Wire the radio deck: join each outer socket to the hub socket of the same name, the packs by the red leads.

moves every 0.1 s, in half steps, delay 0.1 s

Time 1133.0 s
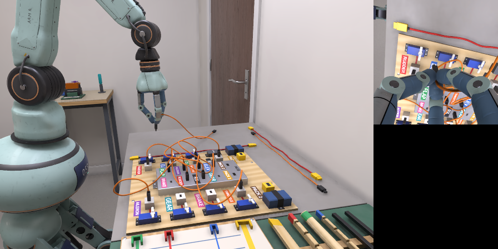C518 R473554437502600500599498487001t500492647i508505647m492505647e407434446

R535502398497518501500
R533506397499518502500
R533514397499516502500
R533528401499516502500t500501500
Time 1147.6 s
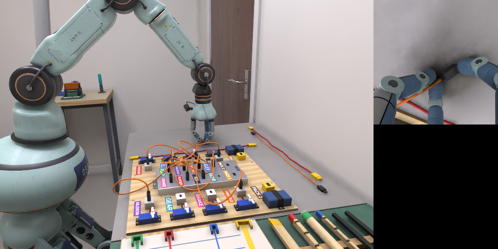C518 R512586470500600500597500522020t500491647i532519646m493504647e452463458

R499488497508502497500
R500478496518504492500i501499502
R496476494526506489500i500500501
R497480492530506489500
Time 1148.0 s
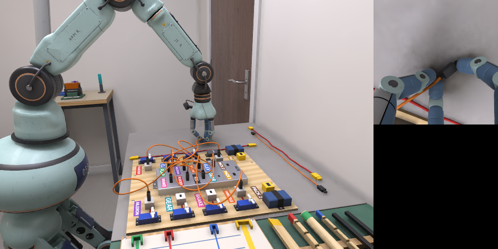C518 R512584470503600507598496521020t500491647i533518647m493504647e450460456

R499484493530506489500i500500499
R499484493530508489500
R497484492535508488500
R497484490538506487500
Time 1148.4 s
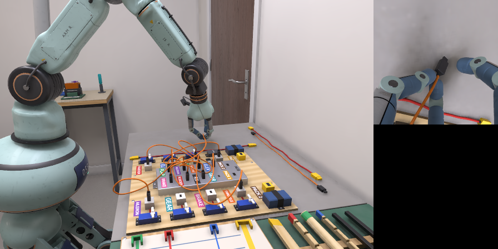C518 R512580470512595529598484514020t500491647i533518647m493504646e447456449

R500490494523504492500
R501496498508502497500
hold
hold
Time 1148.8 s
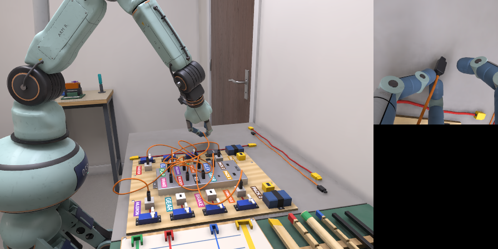C518 R512577469519588544597476507020t500491647i533518647m493504646e446455445

hold
hold
hold
Ri495498500
